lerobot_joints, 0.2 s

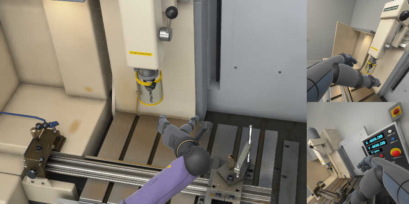R joints 45 18 -1 130 68 -85 71, 422 -113 1313, -6 94 -33, 99 11 13, 83, tips 17 -11 104, 26 92 107, 7 92 107. L joints 44 95 2 133 60 -94 130, 399 462 1385, 84 -13 -53, -18 -98 -4, 77, tips 49 -11 105, 26 -103 103, 7 -103 103. Torso joints 422. Camera -550 226 2406, 69 23 -68, 25 -97 -7
{"right_j1.pos": 44.5, "right_j2.pos": 17.7, "right_j3.pos": -0.9, "right_j4.pos": 130.4, "right_j5.pos": 68.1, "right_j6.pos": -85.3, "right_j7.pos": 70.6, "right_grip.pos": 100, "right_thumb_x.pos": 16.7, "right_thumb_y.pos": -10.8, "right_thumb_z.pos": 104.2, "right_index_x.pos": 26.3, "right_index_y.pos": 91.7, "right_index_z.pos": 106.6, "right_middle_x.pos": 7.2, "right_middle_y.pos": 91.7, "right_middle_z.pos": 106.6, "left_j1.pos": 44.4, "left_j2.pos": 95.3, "left_j3.pos": 1.8, "left_j4.pos": 133.2, "left_j5.pos": 59.6, "left_j6.pos": -93.6, "left_j7.pos": 130.1, "left_grip.pos": 93, "left_thumb_x.pos": 48.9, "left_thumb_y.pos": -10.7, "left_thumb_z.pos": 104.7, "left_index_x.pos": 26.3, "left_index_y.pos": -102.9, "left_index_z.pos": 103.5, "left_middle_x.pos": 7.2, "left_middle_y.pos": -102.9, "left_middle_z.pos": 103.5, "t1.pos": 421.9}

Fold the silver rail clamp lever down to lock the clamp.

{"right_j1.pos": 44.5, "right_j2.pos": 17.7, "right_j3.pos": -0.9, "right_j4.pos": 130.4, "right_j5.pos": 68.1, "right_j6.pos": -85.3, "right_j7.pos": 70.6, "right_grip.pos": 100, "right_thumb_x.pos": 16.7, "right_thumb_y.pos": -10.8, "right_thumb_z.pos": 104.2, "right_index_x.pos": 26.3, "right_index_y.pos": 91.7, "right_index_z.pos": 106.6, "right_middle_x.pos": 7.2, "right_middle_y.pos": 91.7, "right_middle_z.pos": 106.6, "left_j1.pos": 44.4, "left_j2.pos": 95.3, "left_j3.pos": 1.8, "left_j4.pos": 133.2, "left_j5.pos": 59.6, "left_j6.pos": -93.6, "left_j7.pos": 130.1, "left_grip.pos": 36, "left_thumb_x.pos": 52.9, "left_thumb_y.pos": -86.7, "left_thumb_z.pos": 63.7, "left_index_x.pos": 26.3, "left_index_y.pos": -125.9, "left_index_z.pos": 88.5, "left_middle_x.pos": 7.2, "left_middle_y.pos": -125.9, "left_middle_z.pos": 88.5, "t1.pos": 421.8}
